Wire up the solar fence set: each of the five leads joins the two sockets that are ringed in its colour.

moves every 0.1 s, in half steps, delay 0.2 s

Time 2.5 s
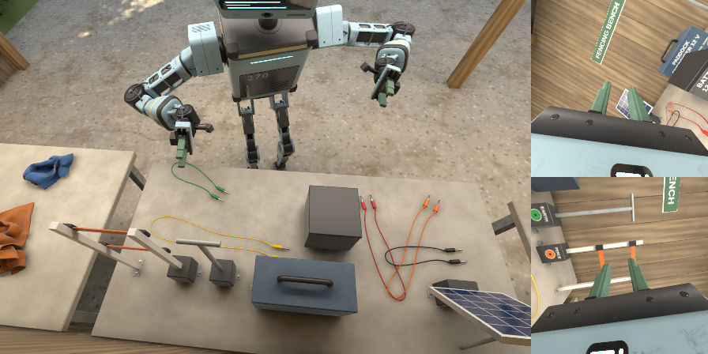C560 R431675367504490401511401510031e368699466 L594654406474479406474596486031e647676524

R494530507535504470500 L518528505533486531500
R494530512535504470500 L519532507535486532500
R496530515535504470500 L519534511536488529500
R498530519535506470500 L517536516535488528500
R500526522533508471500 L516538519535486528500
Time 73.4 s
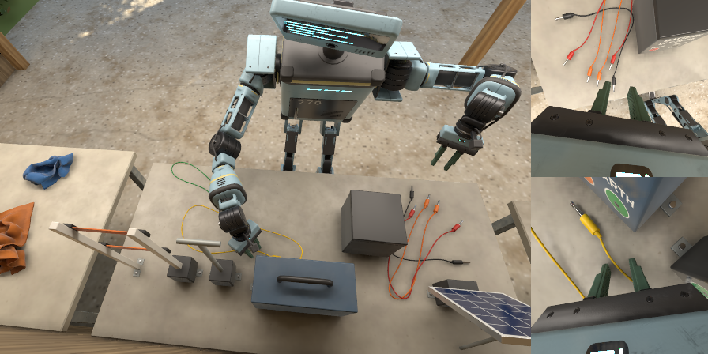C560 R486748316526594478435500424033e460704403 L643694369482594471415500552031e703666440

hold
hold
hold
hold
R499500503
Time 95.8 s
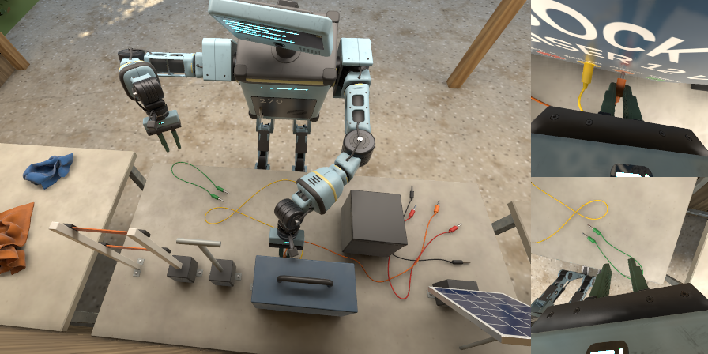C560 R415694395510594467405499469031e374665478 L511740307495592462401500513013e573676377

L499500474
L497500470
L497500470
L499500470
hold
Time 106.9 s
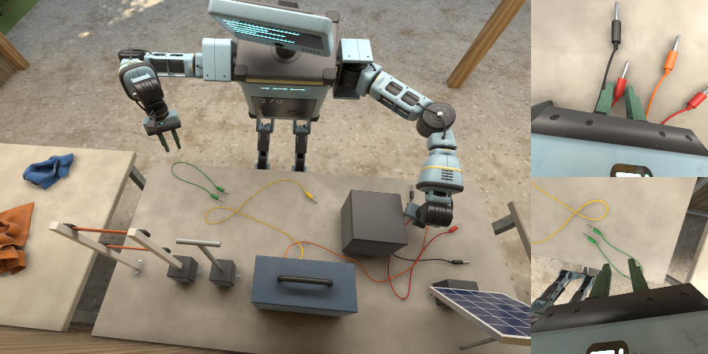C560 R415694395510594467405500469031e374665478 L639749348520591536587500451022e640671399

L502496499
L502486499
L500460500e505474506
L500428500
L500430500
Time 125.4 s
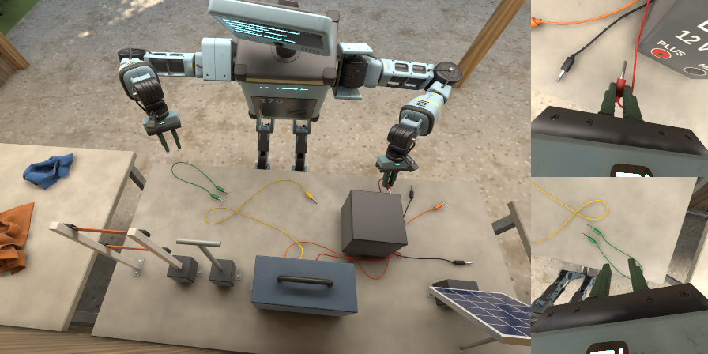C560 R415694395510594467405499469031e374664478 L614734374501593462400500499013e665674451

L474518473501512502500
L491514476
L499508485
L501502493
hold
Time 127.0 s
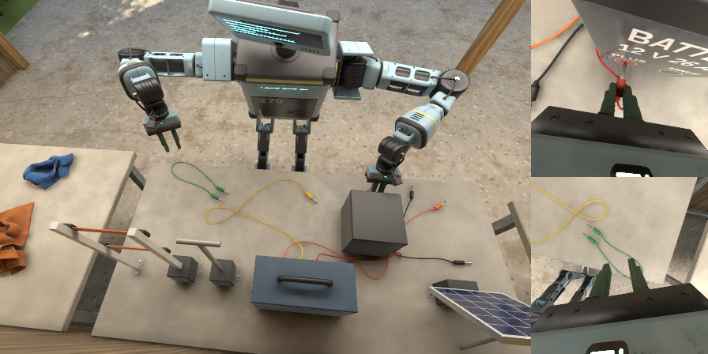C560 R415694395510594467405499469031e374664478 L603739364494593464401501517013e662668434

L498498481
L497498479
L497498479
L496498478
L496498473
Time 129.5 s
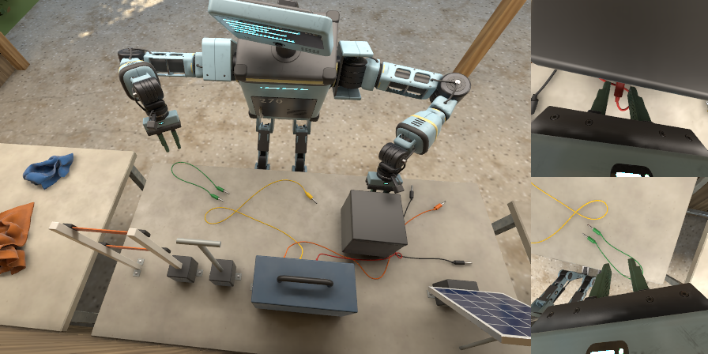C560 R415694395510594467405500469031e374664478 L602738357494593464401500516031e659667428

L544446514498482501500
L566454508498472501500
L576468501498466501500
L579480493498464501500
L578484492497464499500
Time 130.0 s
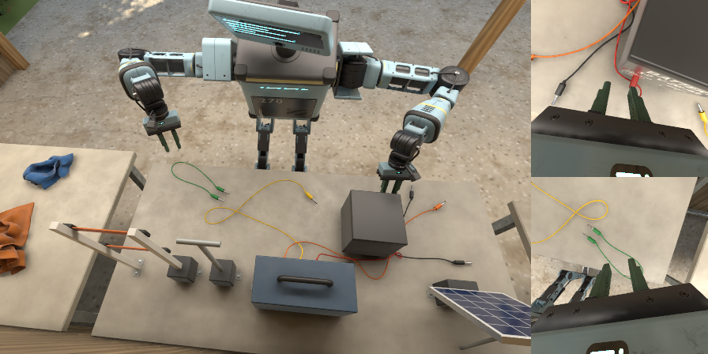C560 R415694395510594467405500469031e374664478 L612726360500593462400500501031e663668438

L576488493497464499500
L576488493497466499500
L578490492497466499500
L577490490499466498500
L569492491499468498500
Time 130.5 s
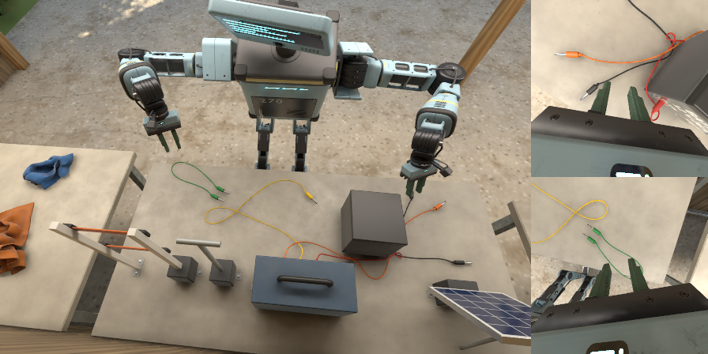C560 R415694395510594467405500469031e374664478 L634722358513592462405500468031e665670446

L559492494497472499500
L547494496497478499500
L533496495500484500500
L519496498500490500500
L508498498
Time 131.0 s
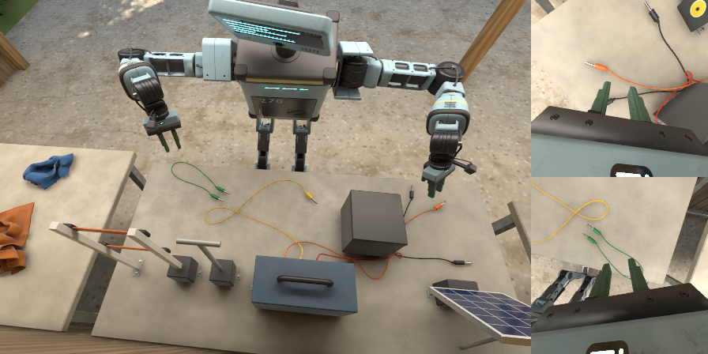C560 R415694395510594467405500469031e374664478 L650720356523591465417500444031e665671448

hold
hold
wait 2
L503502501500492500500
L506504499500482500500
L510508498500472500500
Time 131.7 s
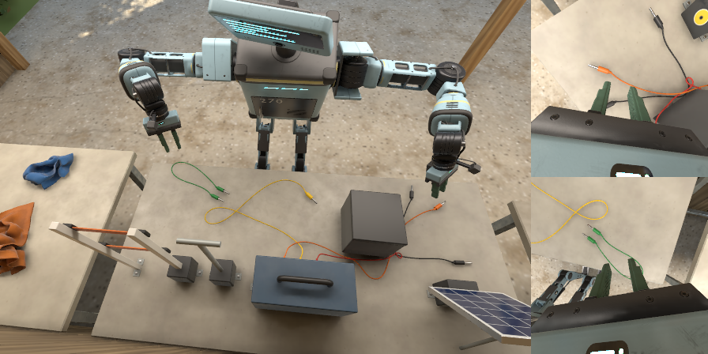C560 R415694395510594467405500469031e374664478 L652720356524591466419500442031e665670448

L510510498500466500500
L511512499500464500500
L513512498500464500500
L513512498502464499500
L513512498500464500500
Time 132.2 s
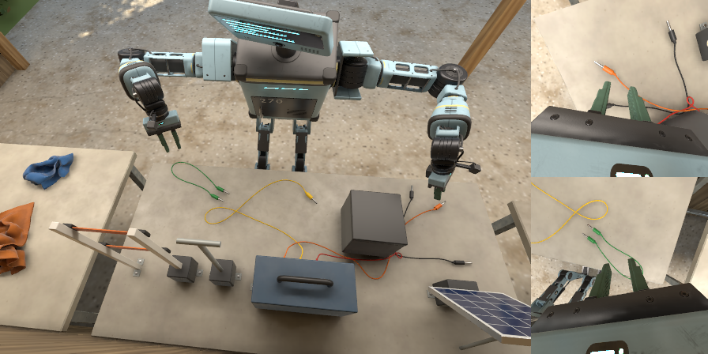C560 R415694395510594467405500469031e374664478 L654722356532591473437500423031e664669443

L513510498500462500500
L513510498501462502500
L510512498501464502500
L511512499500464500500
L511512499500464500500
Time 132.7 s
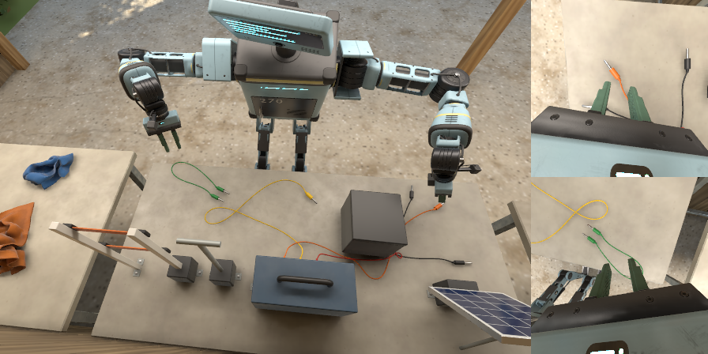C560 R415694395510594467405500469031e374664478 L658725355539591487468500405031e662668436

L511512499500464500500
L513512498500464500500e490494474
L513512498500464500500e489492472
L510512498500464500500
L511512499500464500500
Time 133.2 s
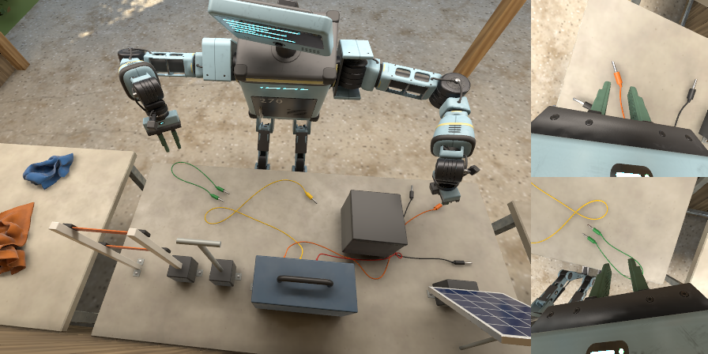C560 R415694395510594467405500469031e374664478 L661729355542591501502500400031e659667428

L510512498500464500500
L510512498500464500500
L508510498500468500500
L506510499500474500500
L504508500500482500500
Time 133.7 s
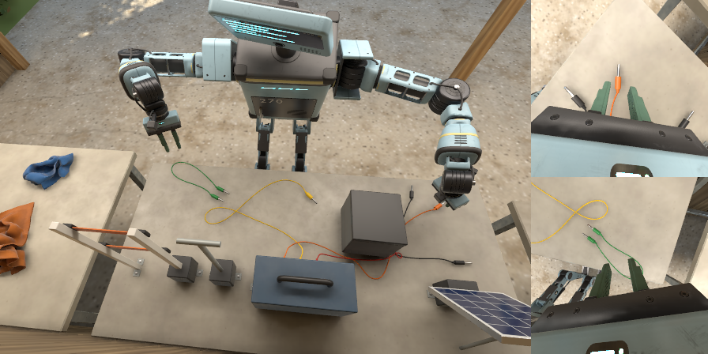C560 R415694395510594467405499469031e374665478 L664732354539591515536500407031e656667421

L503506501500488500500
hold
L500500500500498500500
hold
hold
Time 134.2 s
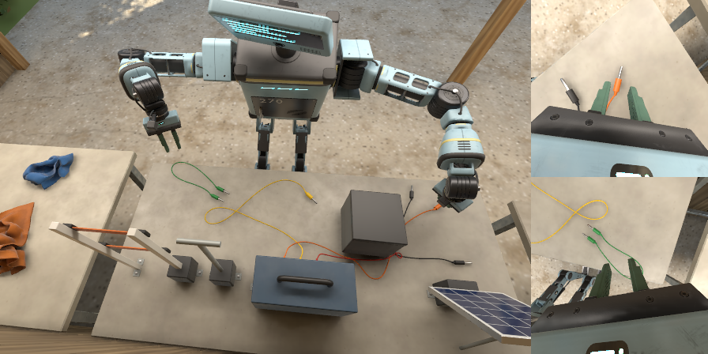C560 R415694395510594467405500469031e374665478 L665734354536591521551500414031e654668418

L500520500500502500500
L501542502
L501554502498502501500
L501554502498504501500
L500544500e495504494
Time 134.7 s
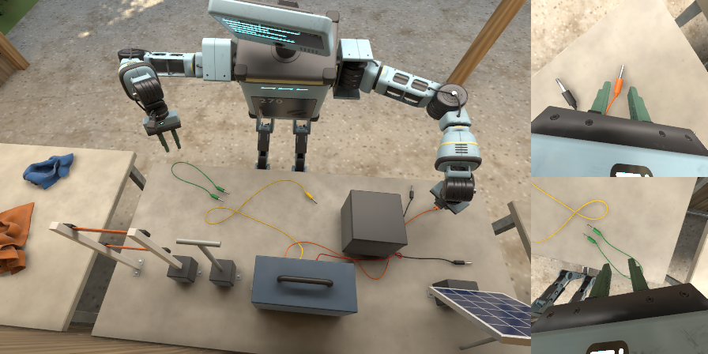C560 R415694395510594467405500469031e374665478 L665740355536591521550500414031e654669418

L500530500
L499514498
hold
L500502500
hold
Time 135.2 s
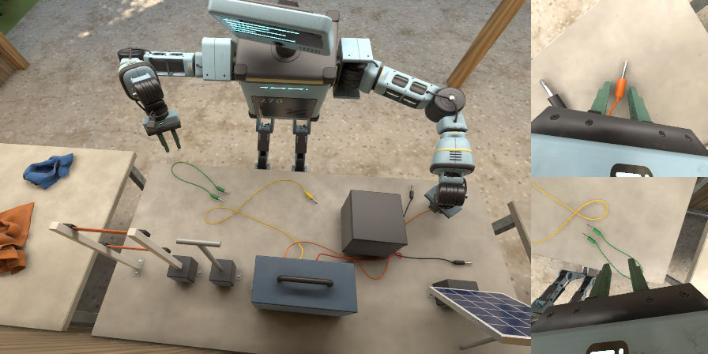C560 R415694395510594467405500469031e374664478 L665748355536591520549500413031e653671416

hold
L500502500500500500468
hold
hold
L504502498
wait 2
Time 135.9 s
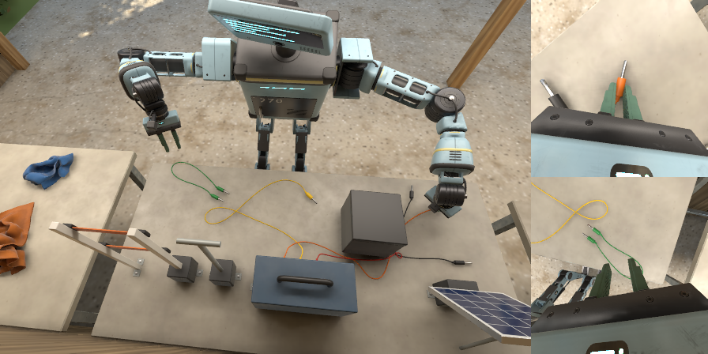C560 R415694395510594467405500469031e374664478 L665748355536591520549500413013e653671416

L502496499
L500486500
L500460500
L501428502
L499430503
L498462501
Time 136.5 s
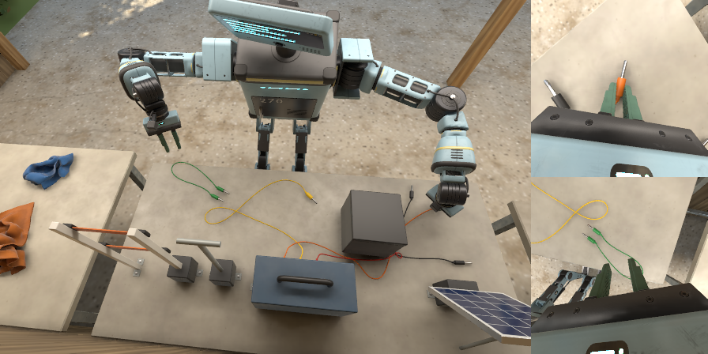C560 R416694395510594467405500469031e374664478 L665744355536591520549500413013e654670417

L500490500
hold
hold
hold
L491482486501502502500
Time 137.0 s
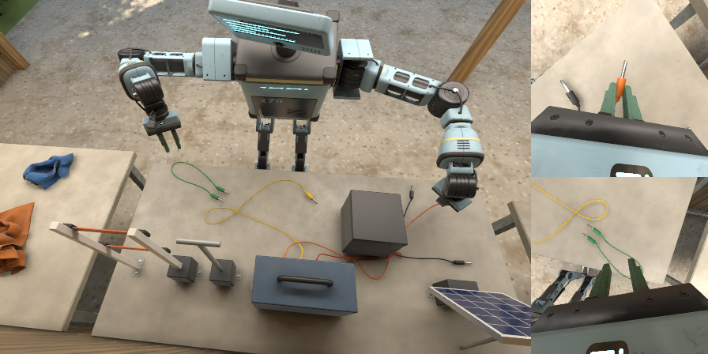C560 R415694395510594467405500469031e374664478 L665735355536591520549500413013e655668419

L480460472501508502500
L469440457500514500500
L460430448500516500500e474470464
L453428443500518500500
L450430442500522500500
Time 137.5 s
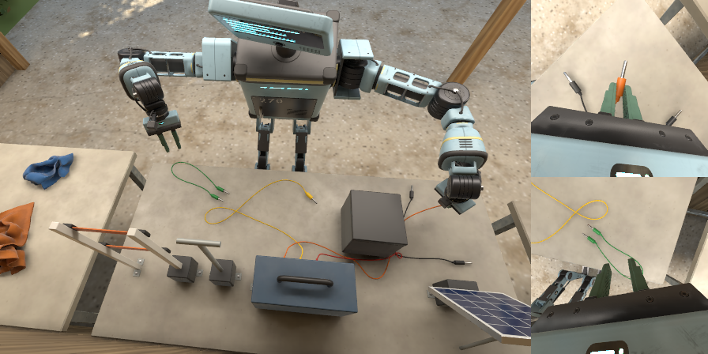C560 R415694395510594467405499469031e374664478 L660725348537591518542500409013e653666415

L449434440500524500500
L446436437499524498500
L442442434499526498500
L440446434500528500500
L438450430500530500500e437470452
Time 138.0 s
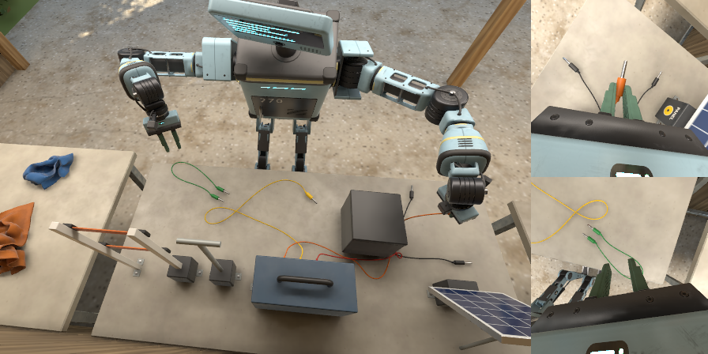C560 R415694395510594467405499469031e374664478 L646707331540591509522500402013e642658403

L439454427499532498500
L437456428499534498500
L432460431498534501500
L426466438498534501500
L420470447499536498500
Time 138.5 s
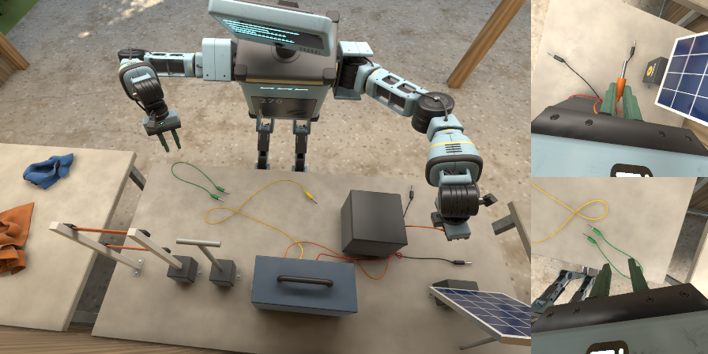C560 R415694395510594467405499469031e374665478 L628694312541591497492501400013e624651390

L409474463499536498500
L403480478498534501500e464486490
L399484488498534501500e474484497
L397486498500532500500e479484501
L395492508500528500500
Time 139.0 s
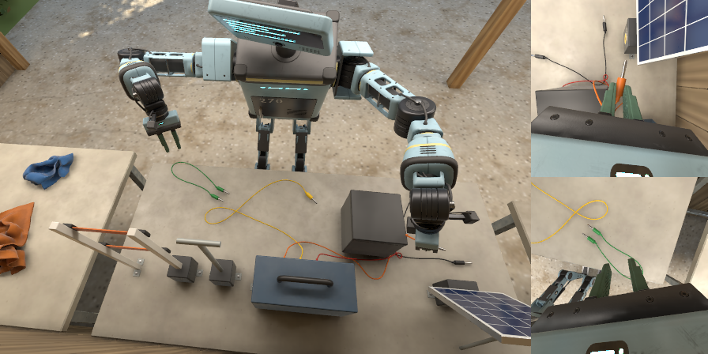C560 R415694395510594467405499469031e374664478 L604686301538591484460500408013e607648383

L395488512498528501500
L398492518500528500500
L398496522500528500500
L398500527501528502500e479490499
L401502534501528502500e481490498
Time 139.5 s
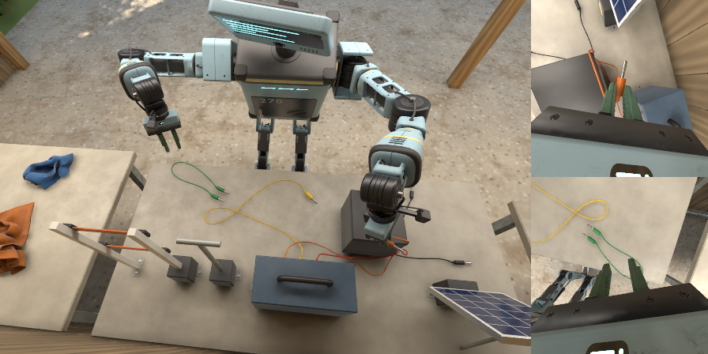C560 R415694395510594467405499469031e374665478 L578684303533591474438500421013e602645382

L404506541501526502500e484492499
L408512548501524502500e486496498
L410514554501524502500e486496498
L414514557500522500500
L428516554500518500500
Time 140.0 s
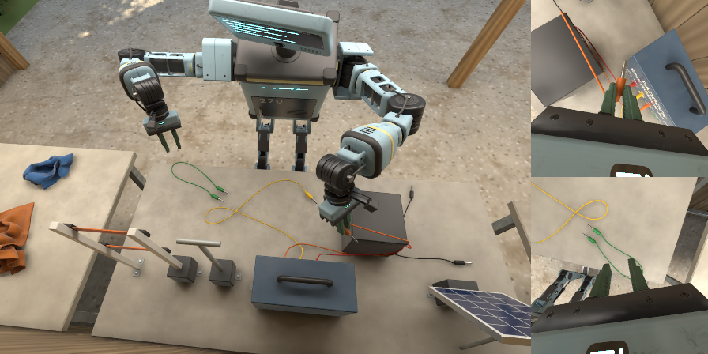C560 R416694395510594467405499469031e374665478 L550686315524591466419500442013e597643382

L441514548501514502500
L457510536503510501500
L471506523503506501500
L484504512
L492502506501502502500
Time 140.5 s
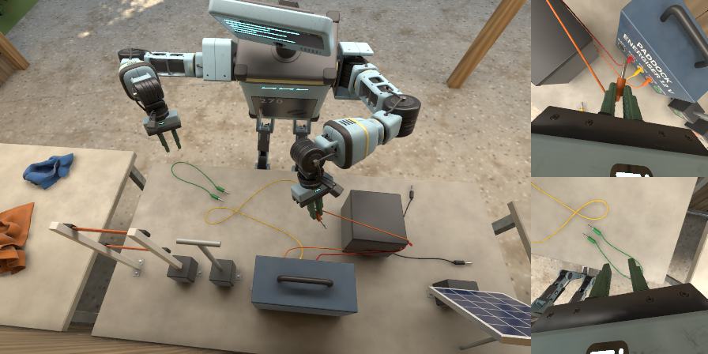C560 R416694395510594467405499469031e374665478 L534690327519591463411500454013e593644381

hold
hold
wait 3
L501478488497502499500
L504454476493506499500
L510432464489508496500e494466512
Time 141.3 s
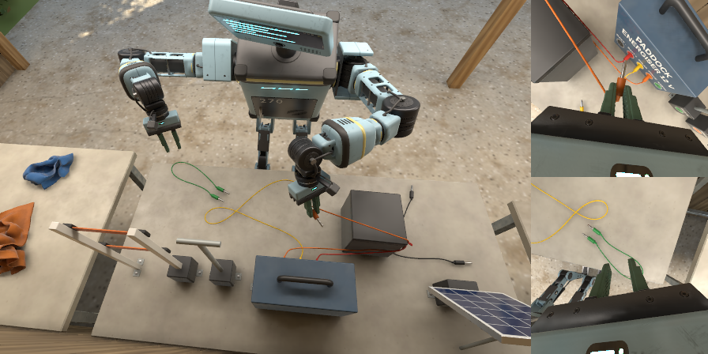C560 R416694395510594467405499469031e374665478 L533690328518591463410500455013e593644381

L513418454487510495500
L516412450487512495500
L522412449484512494500
L530412450484512494500
L538416455485512496500
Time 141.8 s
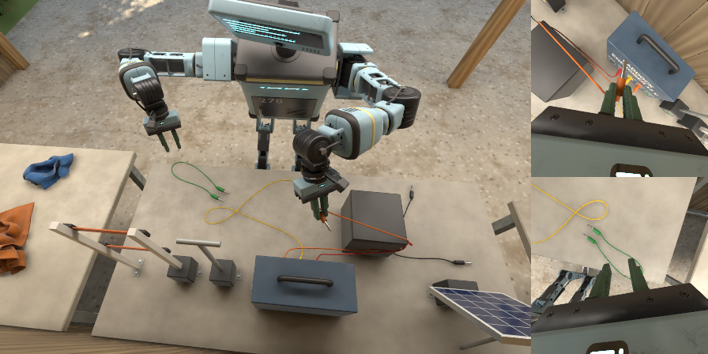C560 R415694395510594467405499469031e374664478 L535673318518587454407500464013e591637384

L549418459485512496500e521472517
L559424461485510496500e528474518
L556434469486508498500
L550448474488508499500
L538466482493506499500
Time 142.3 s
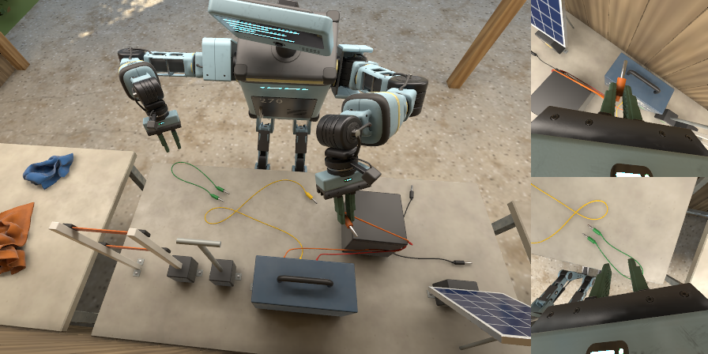C560 R415694395510594467405499469031e374664478 L546652306516579440403500475013e595630387

L525478488495502498500
L513486494
L505494497
hold
hold
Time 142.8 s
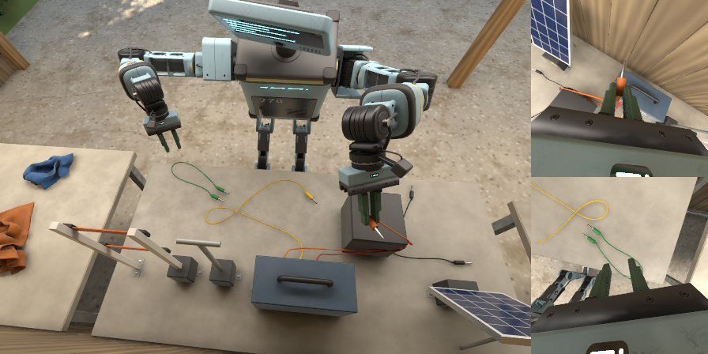C560 R415694395510594467405499469031e374664478 L555643302514574435402500479013e599629389

hold
L517484490495506498500
L536466478489512496500
L557450466483514497500
L570444456479518497500
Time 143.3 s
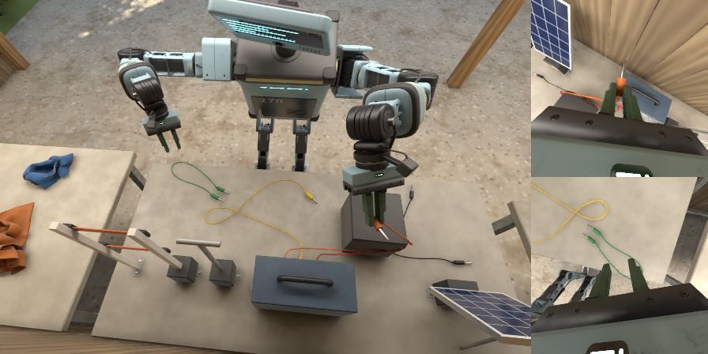C560 R415694395510594467405500469031e374664478 L558640300513572432402500482013e600629389

L578444450475518499500e541500512
L578450450475516499500
L570460456478514500500
L560470463482510500500
L544482472487506500500
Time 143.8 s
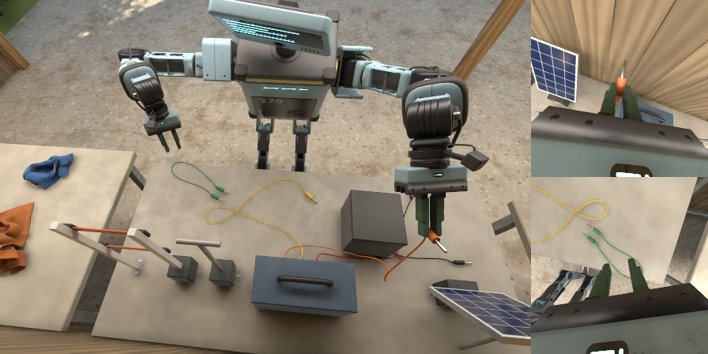C560 R415694395510594467405500469031e374664478 L577627288502557418400500498013e610629392

L529488482491504500500
L514494491
L505498496
hold
hold
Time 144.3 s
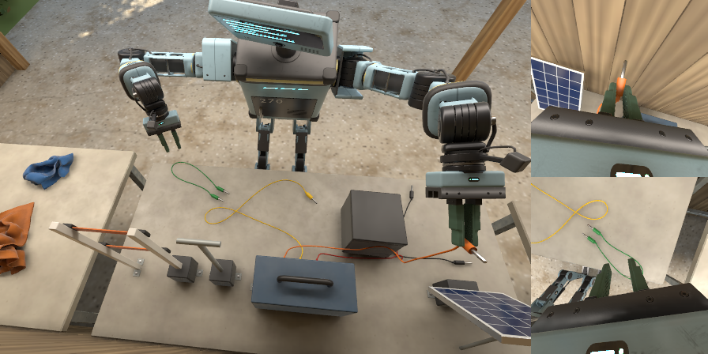C560 R415694395510594467405500469031e374664478 L586623282498550413400500503013e614632392

hold
hold
hold
hold
hold
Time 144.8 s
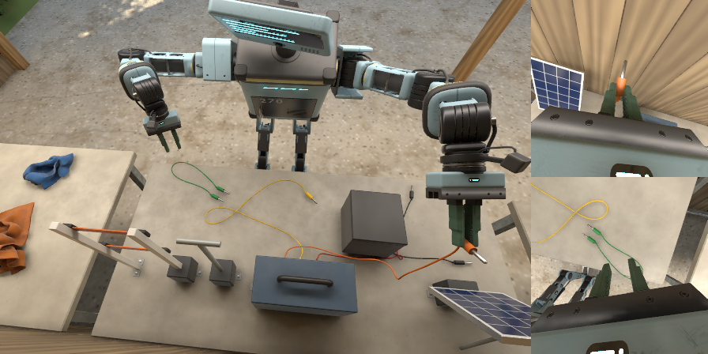C560 R415694395510594467405500469031e374664478 L586623282498550414400500502013e614632392

hold
hold
hold
hold
hold
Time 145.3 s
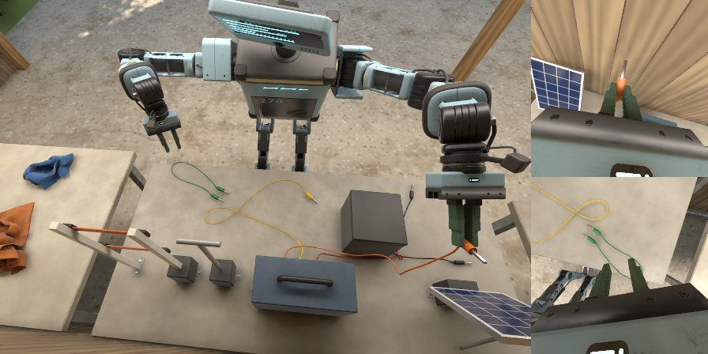C560 R415694395510594467405500469031e374664478 L586623282498550414400500502013e614632392

hold
hold
hold
hold
hold
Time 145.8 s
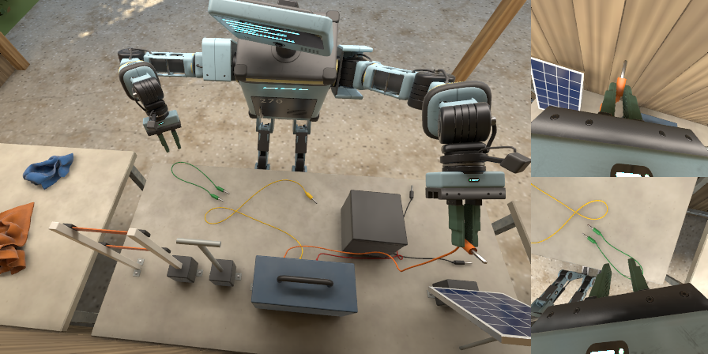C560 R415694395510594467405500469031e374664478 L586623282498550414400500502013e614632392

hold
hold
hold
hold
hold
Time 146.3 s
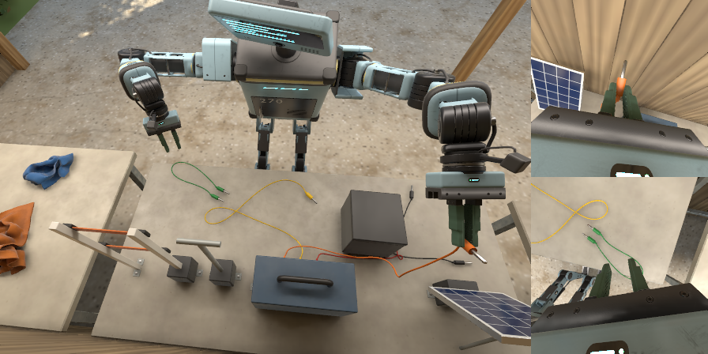C560 R415694395510594467405500469031e374664478 L586623282498550414400500502013e614632392

hold
hold
hold
hold
hold
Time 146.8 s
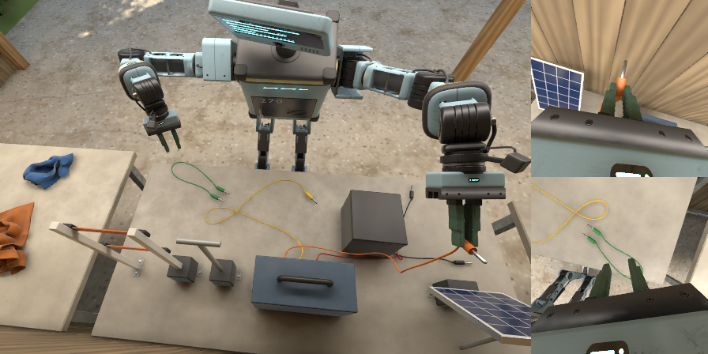C560 R415694395510594467405500469031e374664478 L586623282498550414400500502013e614632392

hold
hold
L477508507502500499500
L449516513506498499500
L424526521511498499500e473488495
L407534529513496500500
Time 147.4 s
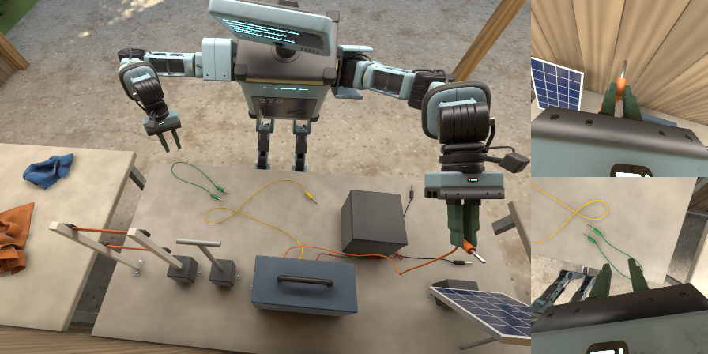C560 R416694395510594467405499469031e374664478 L584623282498551414400500502013e613632392

L404542535515496499500
L407548538517496499500
L414554539518496500500
L419558543519494502500e467500491
L423566548519494502500e469500490
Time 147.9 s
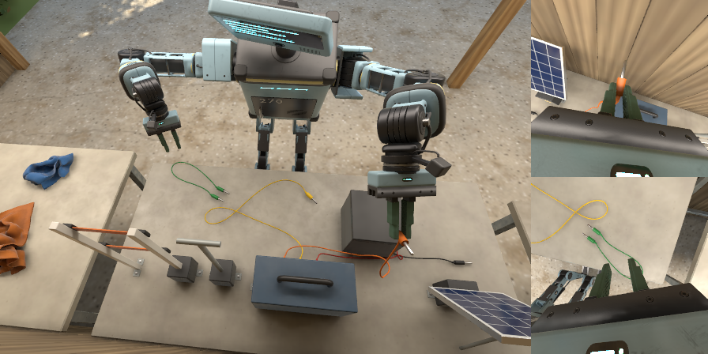C560 R415694395510594467405500469031e374665478 L560633291501561421400501499013e605630390

L428570548520496499500e469504490
L435578549521496501500e474512488
L438578552521494501500e474516488
L446582554521494501500e481518489
L454586557521494501500e485522487
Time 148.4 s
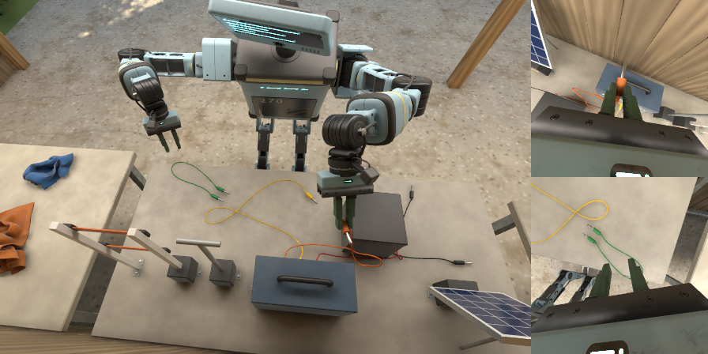C560 R415694395510594467405500469031e374664478 L540652304505574433400500494013e596632387

L461588558521494503500e493522490
L467590556521494503500e494530487
L473578550519496502500e497530488
L480566543514496502500e498524490
L488548530512496501500e500516496
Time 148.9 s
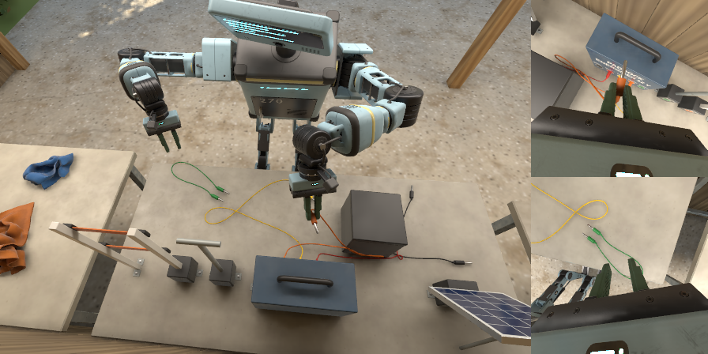C560 R415694395510594467405500469031e374664478 L528675319507585448401500488013e593638383

L493530519507498501500
L498518510
hold
hold
L500500500
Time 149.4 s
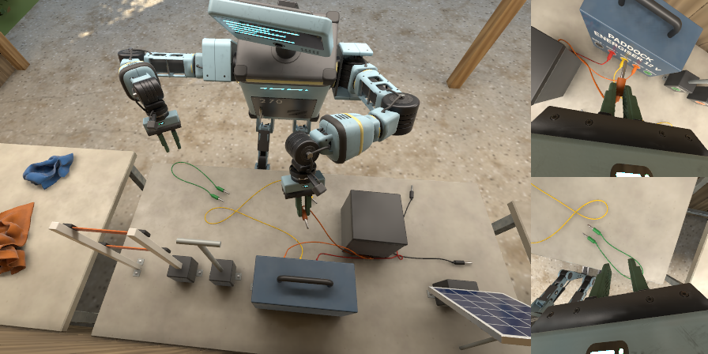C560 R415694395510594467405500469031e374665478 L525687327507589456401500485013e592642382

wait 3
B500498500
B500495500
B500491500
B500487500
B500483500
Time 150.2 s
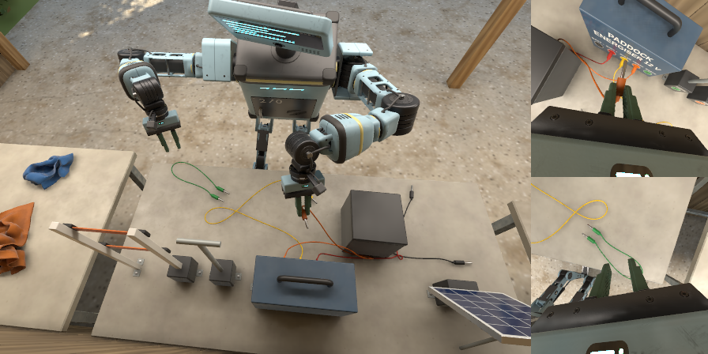C560 R415694395510594467405499469031e373665478 L524687327507590456401500485013e592642382

B499479500
B499476500
B500473500
B500471500
B499469500
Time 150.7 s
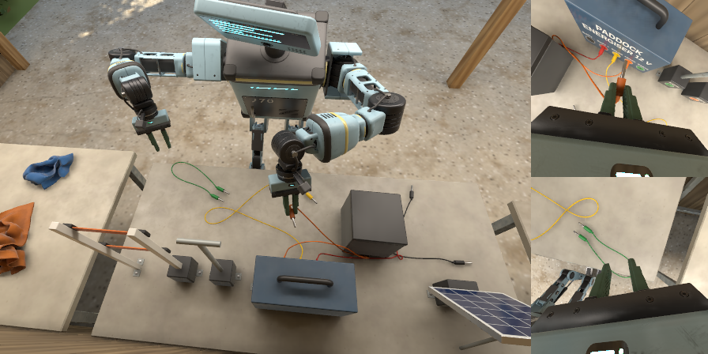C560 R406694396510594467405499469031e363665479 L516687328507590456401500485013e582642383

B499467500
B500465500
L498500501 B500463501
B499462501
B499462500
